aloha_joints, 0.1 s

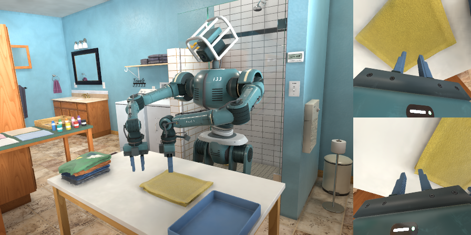R joints 76 27 -93 75 82 -78 7, 532 -139 930, -1 3 -100, -66 75 3, 32. L joints 76 13 -93 81 76 -83 21, 472 11 943, 2 2 -100, 76 65 2, 31. Torso joints 494. Base. Camera 1231 683 1382, -76 -62 -20, -62 78 -5
[1.332, 0.227, -1.618, 1.422, 1.333, -1.448, 0.361, 0.28, 1.333, 0.476, -1.615, 1.308, 1.430, -1.354, 0.129, 0.29, 0.494, 0.000, 0.000, 0.000]

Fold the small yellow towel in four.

[1.309, 0.209, -1.623, 1.533, 1.288, -1.484, 0.638, 0.28, 1.316, 0.475, -1.598, 1.298, 1.438, -1.350, 0.237, 0.29, 0.494, 0.000, 0.000, 0.000]
